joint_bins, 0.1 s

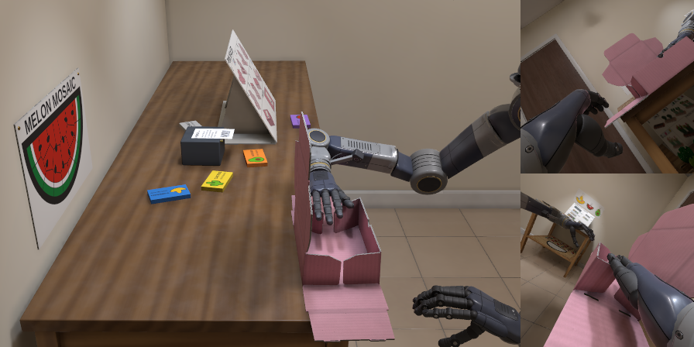R joints 25 50 -31 56 93 -96 -75, 534 -98 789, -9 52 -85, 4 85 52, 27, tips 54 104 75, 27 144 96, 4 148 108, -17 145 97, -39 122 87. L joints 77 -31 -17 122 84 -78 -91, 392 238 794, 81 -19 -55, -53 17 -83, 75, tips 15 -2 125, 21 -92 126, 4 -92 126, -13 -92 122, -28 -94 107. Torso joints 415. Base. Camera 680 1062 1464, 1 -91 -42, -100 -1 -1

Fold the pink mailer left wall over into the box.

128 128 128 128 128 128 128 79 128 128 128 128 128 128 128 128 128 128 128 128 128 128 128 129 129 128 113 133 131 116 205 128 128 128 128 128 128 128 128 128 128 128 128 128 128 128 128 128 128 128
